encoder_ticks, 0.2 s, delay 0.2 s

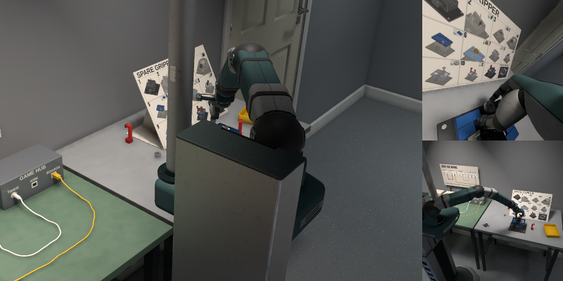R joints -43 76 55 12 11, 591 530 103, -7 9 -99, 82 57 0, 21, tips 15 22 124, 16 71 125, 6 44 74. Torso joints 830. Base. Camera -867 -459 1017, 72 49 -49, 59 -81 6
1555,2910,2671,2184,2172,21,15,22,124,16,71,125,6,44,74,830,0,0,2048

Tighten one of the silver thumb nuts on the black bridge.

1546,2917,2646,2206,1985,21,15,22,124,16,71,125,6,44,74,830,0,0,2048
